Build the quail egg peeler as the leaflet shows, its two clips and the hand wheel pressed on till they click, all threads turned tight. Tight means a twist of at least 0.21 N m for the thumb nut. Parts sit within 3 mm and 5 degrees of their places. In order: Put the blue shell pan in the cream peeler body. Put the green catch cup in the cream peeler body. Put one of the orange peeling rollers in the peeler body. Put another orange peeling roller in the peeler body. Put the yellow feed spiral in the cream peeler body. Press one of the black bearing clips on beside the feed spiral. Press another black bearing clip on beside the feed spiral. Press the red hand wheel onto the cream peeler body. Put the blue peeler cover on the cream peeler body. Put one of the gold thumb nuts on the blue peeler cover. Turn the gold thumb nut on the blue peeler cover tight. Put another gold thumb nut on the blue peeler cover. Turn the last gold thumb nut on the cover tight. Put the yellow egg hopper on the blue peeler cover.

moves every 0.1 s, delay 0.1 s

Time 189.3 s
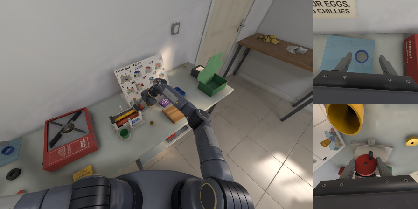C550 R472671384441579482557524422055e556634335 L291661310472582550587500549072e371594238

hold
R501500499501500500490
R502500500
R503500501500500500500
R504500502
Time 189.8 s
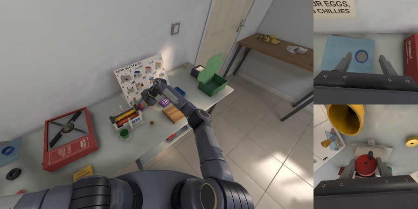C550 R472671384442579482557524422055e557634335 L291661310472582550587500549072e371594238

R505499502
hold
hold
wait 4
R498499497
R496499495500500501500
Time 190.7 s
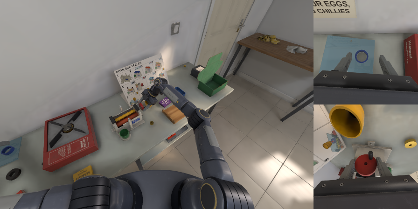C550 R473671385442579482558524422055e557633335 L291661310472582550587500549072e371594238

R495499495
R497499496
R498499497
R499500498
hold
